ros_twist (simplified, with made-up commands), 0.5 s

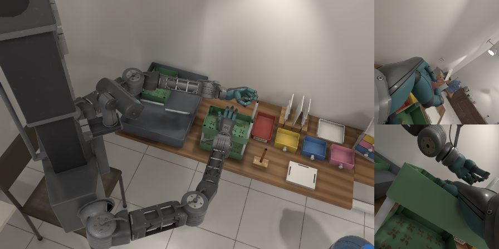R 719 139 112, 33 40 -85, 55 65 52, 30, tips 55 104 75, 27 143 97, 5 153 102, -18 145 97. L 835 119 273, 35 -94 -5, -94 -34 -1, 13, tips 17 -27 106, 17 -67 107, 6 -43 74, -10 -40 66. Base. Camera 61 -747 1500, 28 55 -79, 92 -38 6

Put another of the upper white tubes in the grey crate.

right_twist: {linear: {x: 0.000, y: 0.000, z: 0.000}, angular: {x: 0.00, y: 0.00, z: 0.00}}
right_gripper: {position: 0.014}
right_thumb: {thumb_x: 0.000, thumb_y: 0.000, thumb_z: 0.000}
right_index: {index_x: 0.000, index_y: 0.000, index_z: 0.000}
right_middle: {middle_x: -0.002, middle_y: 0.001, middle_z: -0.001}
right_ring: {ring_x: 0.000, ring_y: 0.000, ring_z: 0.000}
left_twist: {linear: {x: 0.004, y: -0.013, z: 0.000}, angular: {x: 0.00, y: 0.00, z: 0.00}}
left_gripper: {position: 0.013}
left_thumb: {thumb_x: 0.000, thumb_y: 0.000, thumb_z: 0.000}
left_index: {index_x: 0.000, index_y: 0.000, index_z: 0.000}
left_middle: {middle_x: 0.000, middle_y: 0.000, middle_z: 0.000}
left_ring: {ring_x: 0.000, ring_y: 0.000, ring_z: 0.000}
cmd_vel: {linear: {x: 0.000, y: 0.000}, angular: {z: 0.000}}
